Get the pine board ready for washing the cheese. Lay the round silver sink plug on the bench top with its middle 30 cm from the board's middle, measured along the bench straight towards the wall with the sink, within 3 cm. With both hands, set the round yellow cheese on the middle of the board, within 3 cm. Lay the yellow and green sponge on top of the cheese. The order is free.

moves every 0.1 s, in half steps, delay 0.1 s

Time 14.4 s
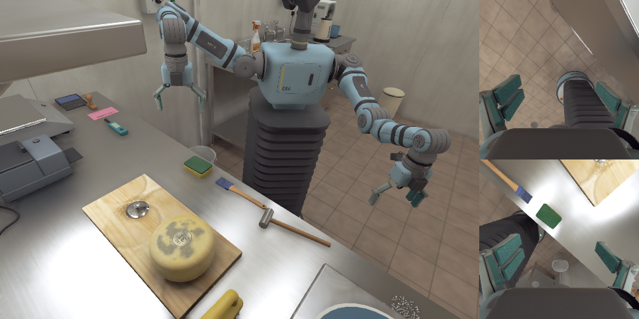C539 R459598431500600500400500491120e446543490 L626641379500600500400500491120e621602436

hold
R496498499498500500500
R483494487492502501500
R458486471480506502500
R428478455468514504500
R400474444458520506500
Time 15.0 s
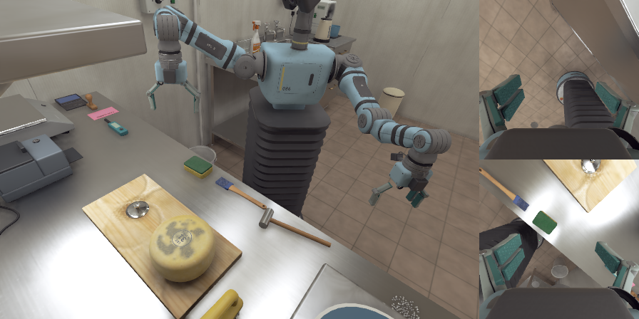C539 R453596427499600490400499494120e445546491 L626641379500600500400500491120e621602436

R372472437452528507500
R354480438452538505500
R344498442454546503500
R351524445461552499500e489626443
R379554442475552495500e509612419
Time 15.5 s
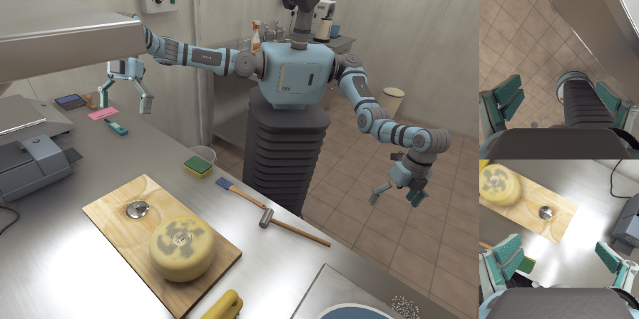C539 R417592412490588454403503526120e437570490 L626641379500600500400500491120e621602436

R416578434490548490500e527592397
R465586423502538489500
R512586412514530487500
R554568410521518492500
R584542415524506496500
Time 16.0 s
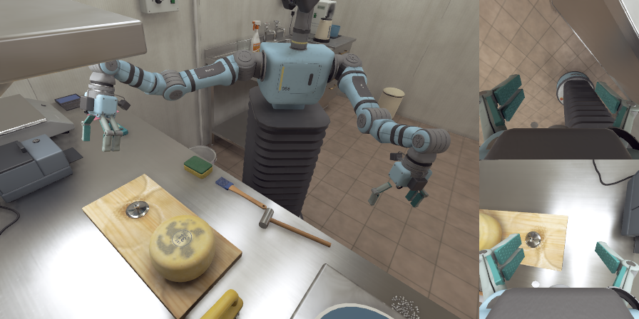C539 R406613394488589457418516556120e445590462 L625641379500600500400500491120e621602436

R598518424525498501500
R594496439523494504500
R581484454520492506500
R561480470516492507500
R539484482509494504500
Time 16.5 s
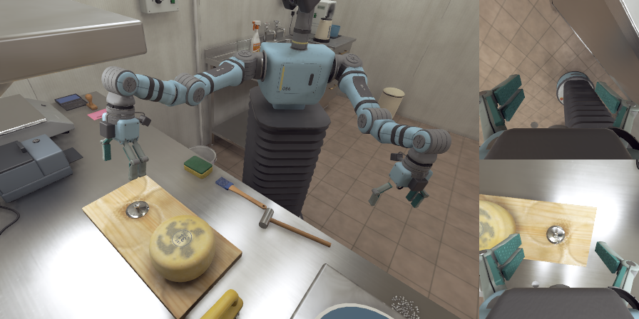C539 R428615377487596476416503555120e465583439 L626641379500600500400500491120e621602436

R517492493
R502498500500500500500
hold
hold
R502522500500500500460
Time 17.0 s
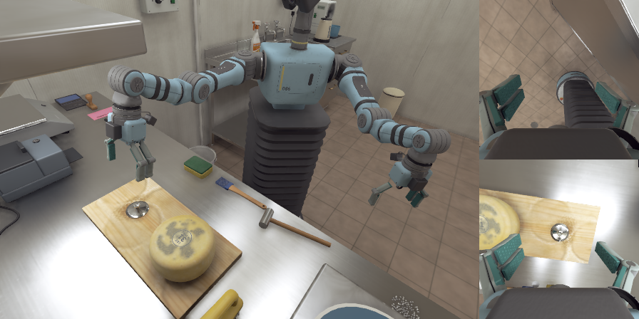C539 R432614376486597478416500553120e469580436 L626641379500600500400500491120e621602436

R502548500500500500460
R500572500500500500460
R498586500500500500460
R498576502500500500465
R500552502
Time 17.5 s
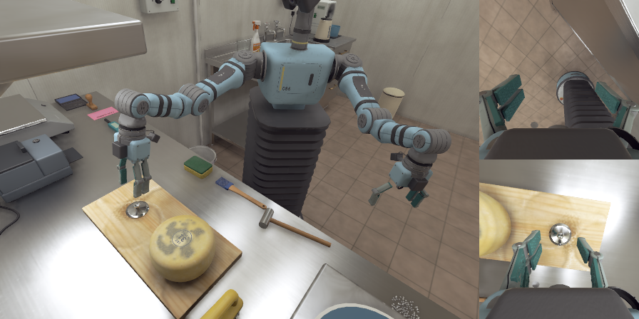C539 R432630375486597479416500554059e468591438 L626641379500600500400500491120e621602436

R502526502
R502508502
hold
hold
R498514500
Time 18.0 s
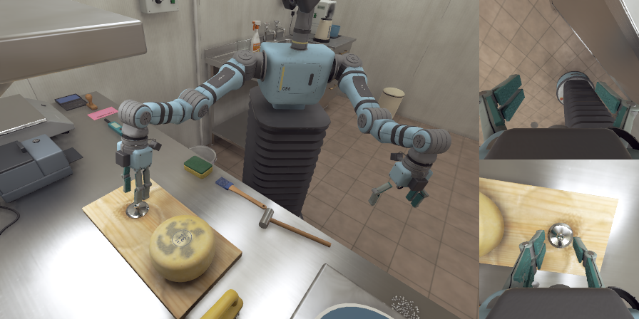C539 R432635376486597478416500554050e467596439 L626641379500600500400500491120e621602436

R498528500
R498536500
R498536500
R498532500498498500500
R498528500
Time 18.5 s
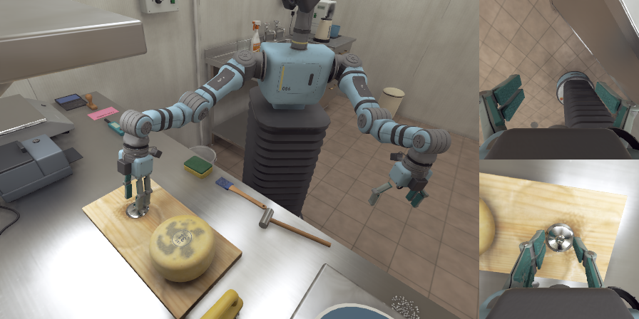C539 R431643376486597478415500553050e467599440 L626641379500600500400500491120e621602436

R498516500
hold
hold
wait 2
R500498500500500500460
R500498500500500500460
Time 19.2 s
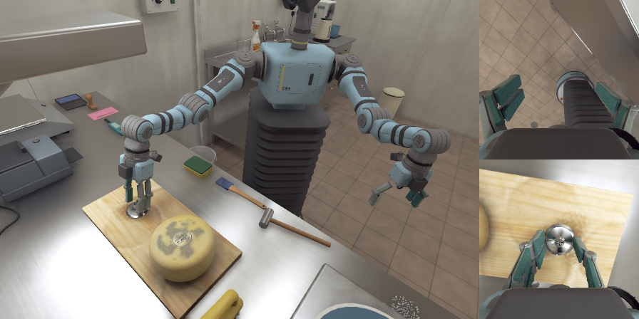C539 R431646376486596478415500553050e467601441 L626641379500600500400500491120e621602436

R500500500500500500460
R500500502500500500460
hold
hold
hold
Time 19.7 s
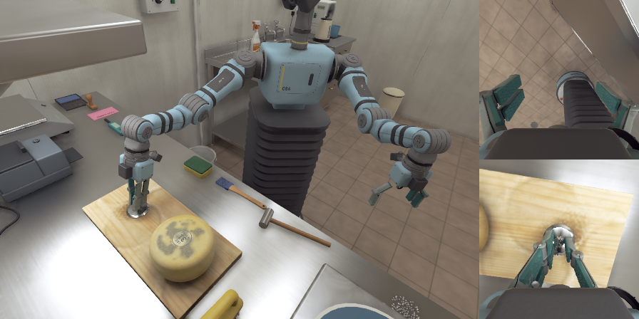C539 R431646376486597478415500553018e467601441 L626641379500600500400500491120e621602436

hold
R496480503500502500500
R487460509500504500500
R461460528500510500500
R434472549502516500500
R419482564502520498500
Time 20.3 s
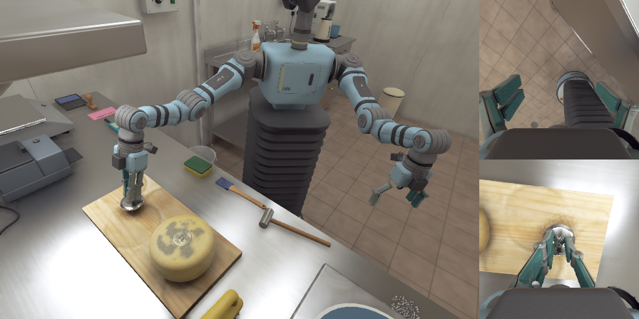C539 R426640379485597478418500557018e465599442 L626641379500600500400500491120e621602436

R412486572500522500500
R412494574500522500500
R414502573500522500500
R424520569500522502500
R431538564501520504500
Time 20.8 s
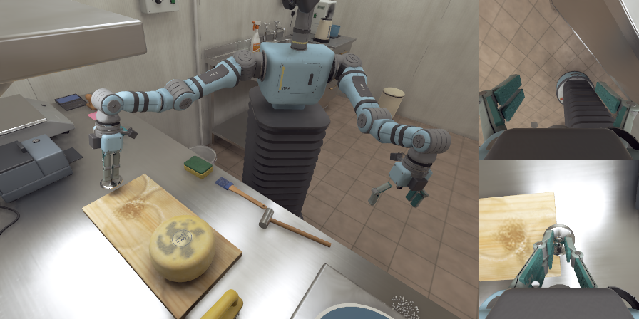C539 R403638398483597481431502572018e453594451 L626641379500600500400500491120e621602436

R450548546501516504500
R469550528500510502500
R486544513502506502500
R497532505
R502516500
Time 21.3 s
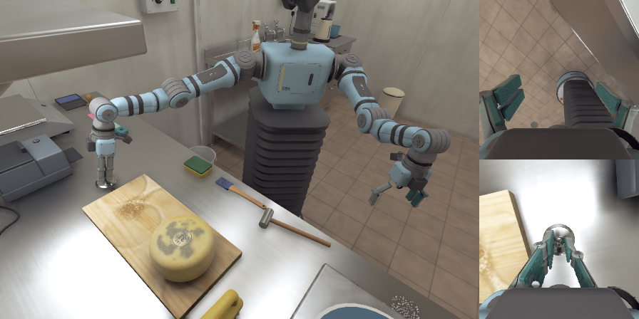C539 R393649407480597484439501579018e450595456 L626641379500600500400500491120e621602436

hold
R502500500
hold
R502500500500500500529
hold
hold
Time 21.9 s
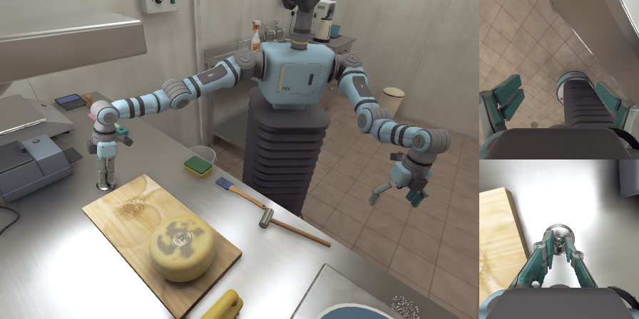C539 R393651407480597485439500579023e450596456 L626641379500600500400500491120e621602436

R500500500
hold
hold
R500498500
R500488500
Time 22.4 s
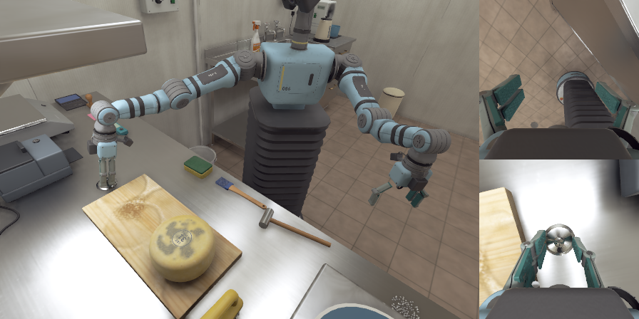C539 R393652407479597485439500579048e450596456 L626641379500600500400500491120e621602436

R500476500
R500462500
R500456502
R500470502
R502488502
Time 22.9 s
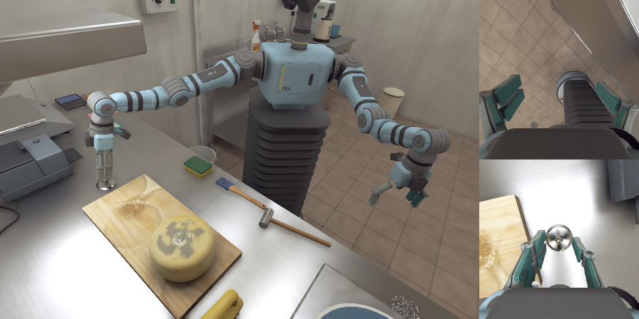C539 R393644407479597484439500579048e449594456 L626641379500600500400500491120e621602436

hold
hold
L500498500
R500492500e498494502 L500490500e500492500
R500478500e498478502 L500478502e500478500
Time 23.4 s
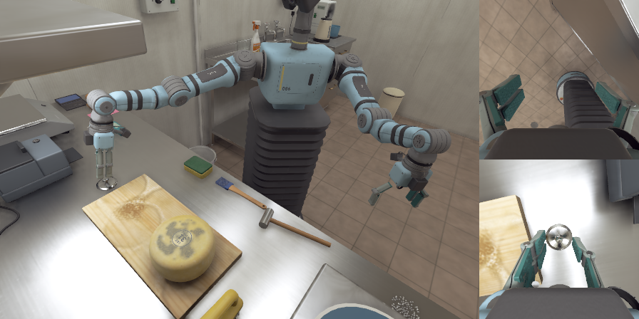C539 R393643407479597485439500579048e449594456 L626641379500600500400500491120e621601436

R500462500e498462502 L500462502e500462500
R500448502e500452500 L502450502e500452500
R500444502e498450500 L502444502e500450498
R500450500e500454500 L500450500e500452500
R502460500e500460500 L500460500e500458500
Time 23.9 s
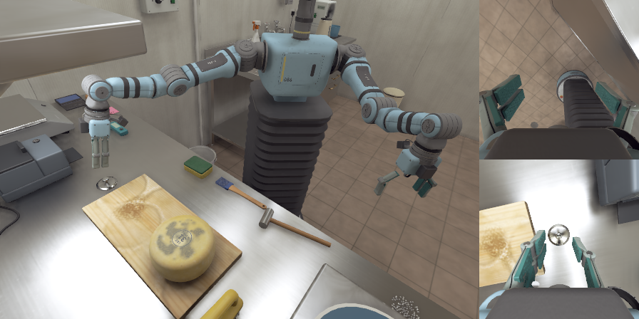C539 R393631407479597484439500579048e449584457 L626629379500600500400500491120e621592436

R502458500e500460502 L500460500e500458500
R500460500e500458502 L500460500e500458500
R500458500e500456500 L500458500e500456500
R500460500e500458500 L500460500e500458500
R500468500e500462502 L500468500e500464502
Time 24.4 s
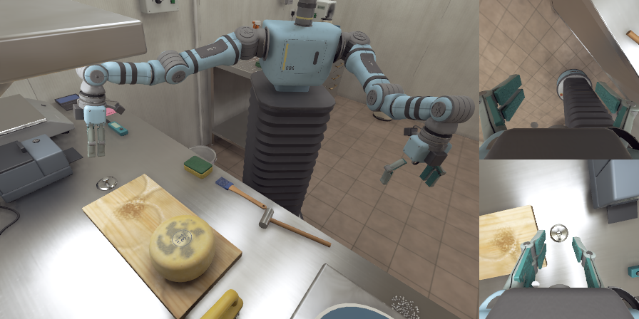C539 R393620407479597485439500579048e449573456 L626618379500600500400500491120e621580436

R500484500e500478502 L500484500e501478504
hold
hold
hold
hold
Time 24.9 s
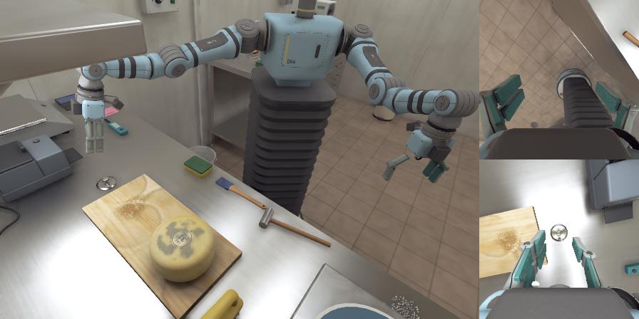C539 R393617407479597484439500579048e449567457 L626615379500600500400500491120e621575436

R521506502504498501540
R546516506509496502540
R573526511511494506540
R595534517512492510540
R608538524509490513540
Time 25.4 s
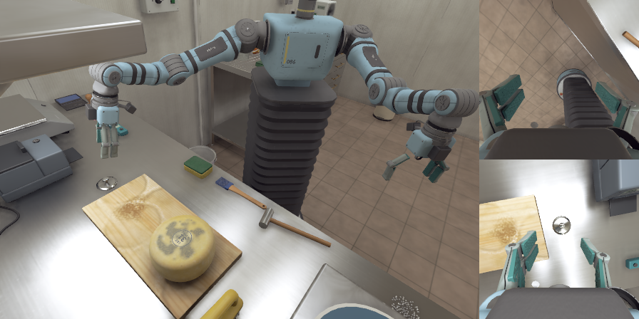C539 R404621408475596490437492577087e448577463 L625615379500600500400500491120e621575436

R613540527502488512522
R613540529498488511500
R612538532495486507500
R611536536491486506500
R611536540489486504500
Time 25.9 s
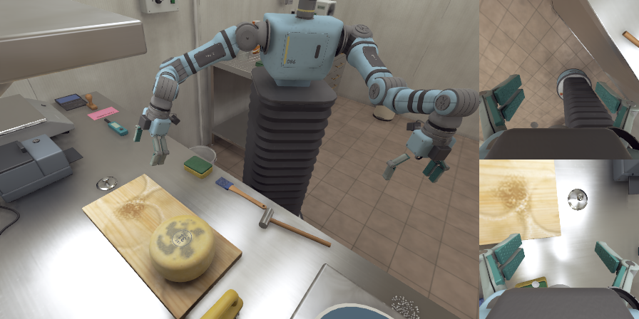C539 R430630414463592486432483571119e444585481 L626615379500600500400500491120e621575436

R610534542484484503500
R610534542482482499500
R606532543479482496500
R595528541478484492500
R578520536482486491500
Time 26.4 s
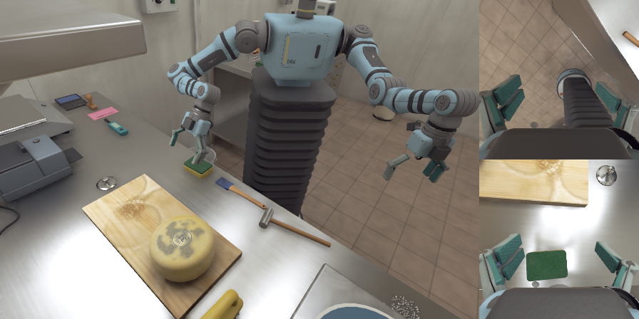C539 R461639426463586464422492562119e447594495 L626615379500600500400500491120e621575436

R556512526488490492500
R529506513495494495500 L500500500
hold
hold
R500500500 L500500500
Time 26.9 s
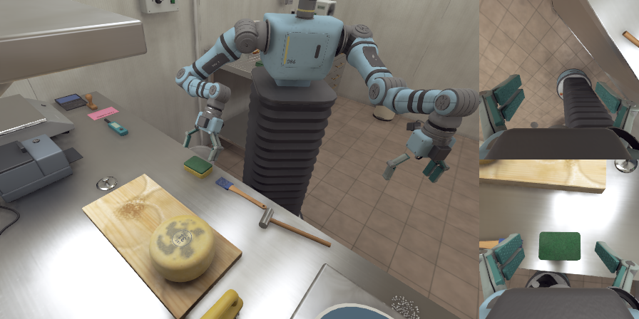C539 R470641431469584455418500557119e452601504 L626615379500600500400500491120e621575436

R500502502
R503514504
R503528506
R503534507
R505538507
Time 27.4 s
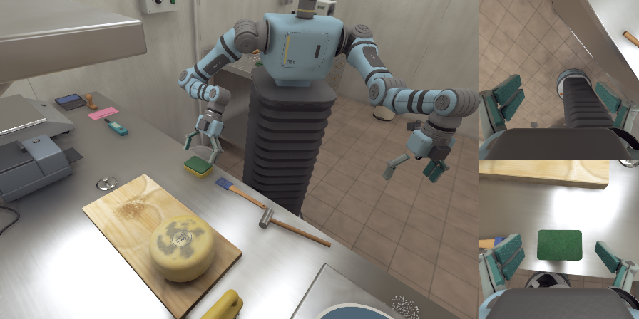C539 R470645431469584455418500557119e455604506 L626615379500600500400500491120e621575436

R505536507
R503528506
R503516504
hold
R500500502
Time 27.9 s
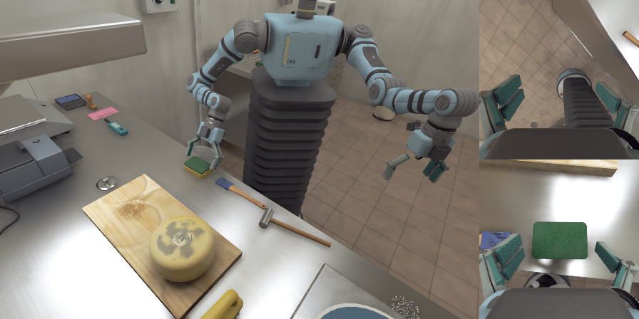C539 R471653433469584455418500557119e462609512 L626615379500600500400500491120e621575436

hold
R500500500500498500460
R500500500500498500460
R500498500500500500460
R500498500500500500467
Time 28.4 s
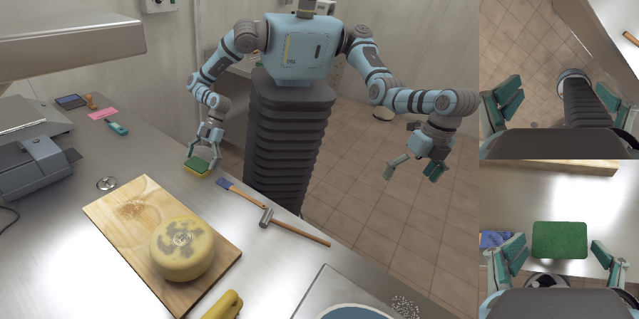C539 R471653433470584455417500556100e461609512 L626615379500600500400500491120e621575436

hold
hold
hold
hold
R499482492
R498460480
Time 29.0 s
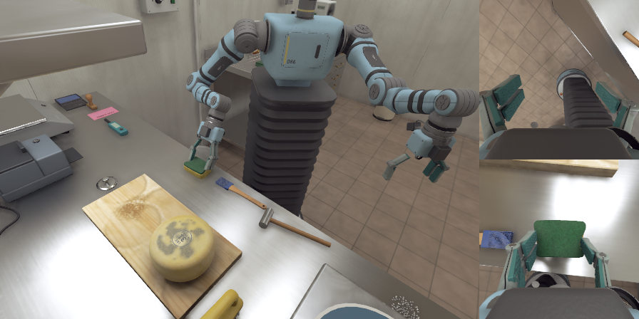C539 R471652433470584455417500556077e461609512 L626615379500600500400500491120e621575436

R498452445500496500500
R499450411498492500500
R500450394498488500500
R501446390496486501500
R503444389496486501500
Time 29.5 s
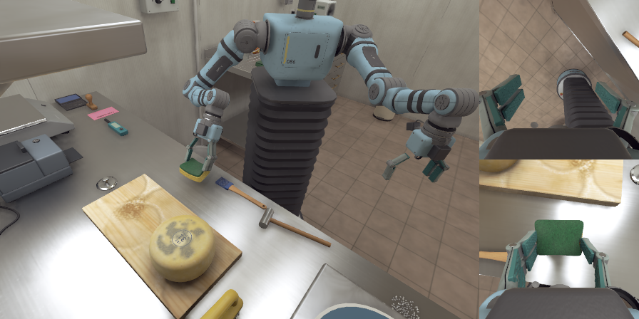C539 R471641417472584453415500552076e461610494 L626615379500600500400500491120e621576436

R506444391496486501500
R508446391496484499500
R508450391496484499500
R505454387498484500500
R504462383498486500500
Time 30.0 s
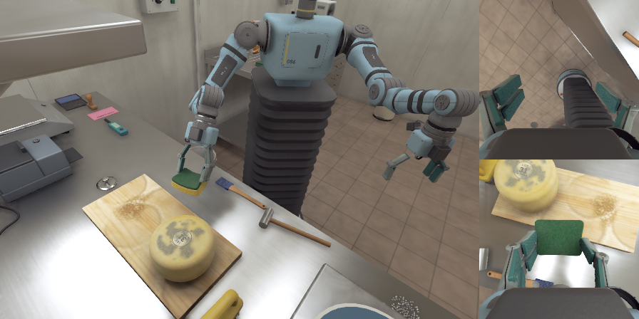C539 R472627388479584449408502540076e472610466 L626615379500600500400500491120e621576436

R504472381498486500500
R503482379498486502500
R500494382499488504500
R500504384499488504500
R503516408496490503500
